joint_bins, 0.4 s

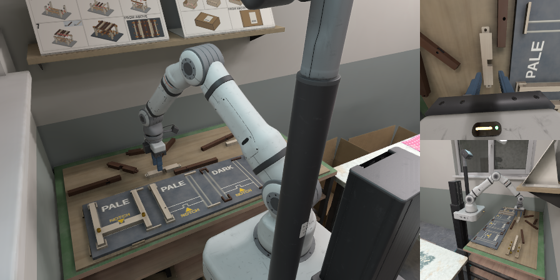R joints -14 45 92 0 43 -76, 631 145 58, 0 0 -100, -100 0 0, 38. Torso joints 498. Base. Camera -311 446 751, 74 -43 -51, -51 -86 -1

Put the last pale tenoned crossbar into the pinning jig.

128 132 124 128 129 134 88 128 128 128 128
